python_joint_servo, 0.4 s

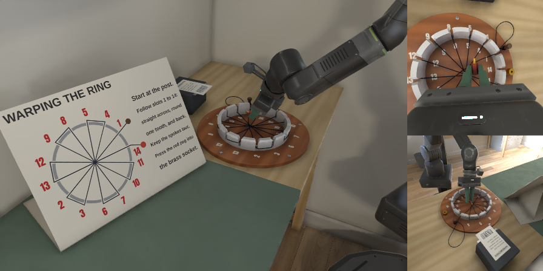R joints -43 34 99 -44 33 46, 542 272 62, 51 -4 -86, 43 -85 30, 15. Torso joints 338. Camera -130 921 598, 68 -47 -56, -56 -83 1
arm.servo_j([-0.749, 0.590, 1.725, -0.759, 0.580, 0.806])
arm.gripper.move(0.015)
torso.move(0.338)

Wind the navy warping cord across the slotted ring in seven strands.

arm.servo_j([-0.712, 0.586, 1.728, -0.773, 0.586, 0.781])
arm.gripper.move(0.000)
